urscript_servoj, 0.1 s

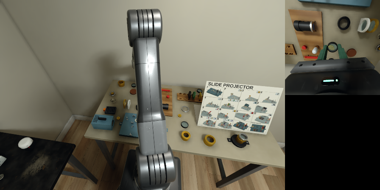R joints -17 46 83 0 51 8, 584 93 129, 1 0 -100, -17 99 0, 34. Torso joints 526. Base. Camera -87 15 751, 70 12 -70, 17 -99 0
servoj([-0.2993, 0.8113, 1.4422, -0.0033, 0.8821, 0.1322])
rq_move(176)
set_torso([0.526])
set_base([0.000, 0.000, 0.0000])

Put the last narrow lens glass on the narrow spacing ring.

servoj([-0.2174, 0.7654, 1.5247, -0.0083, 0.8481, 0.0540])
rq_move(254)
